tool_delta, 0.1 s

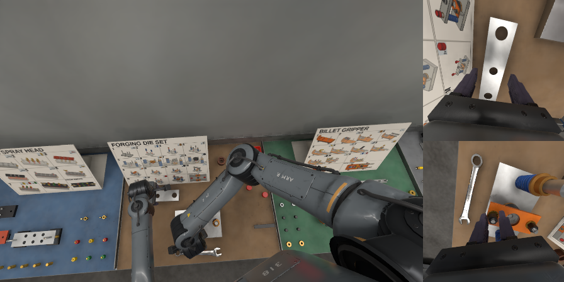R -61 901 -91, 0 100 0, -52 0 86, 26. L -273 941 84, 0 100 0, 5 0 -100, 68. Base. Head -29 69. Camera 995, 0 93 36, 100 0 0

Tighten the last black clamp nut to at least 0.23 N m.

R500500500500500479500 L500500500 B500500500
